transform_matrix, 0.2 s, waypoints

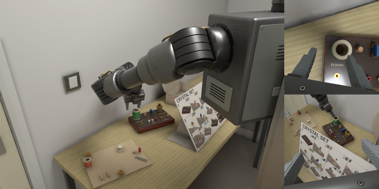R 494 -161 400, 25 80 -54, 97 -21 14, 110. L 640 291 133, 42 0 -91, 0 -100 0, 57. Base. Camera -420 532 709, 87 -25 -42, -29 -96 -3
right matrix: 0.002 0.969 0.248 0.494 0.557 -0.207 0.804 -0.161 0.830 0.137 -0.540 0.400; gripper: 0.110
left matrix: 0.907 -0.001 0.422 0.640 -0.002 -1.000 0.002 0.291 0.422 -0.003 -0.907 0.133; gripper: 0.057
base: 0.000 0.000 0.000

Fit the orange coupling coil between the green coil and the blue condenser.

right matrix: 0.001 0.969 0.248 0.493 0.558 -0.207 0.804 -0.161 0.830 0.137 -0.541 0.401
left matrix: 0.895 0.123 0.428 0.605 0.112 -0.992 0.050 0.331 0.431 0.003 -0.902 0.137; gripper: 0.055
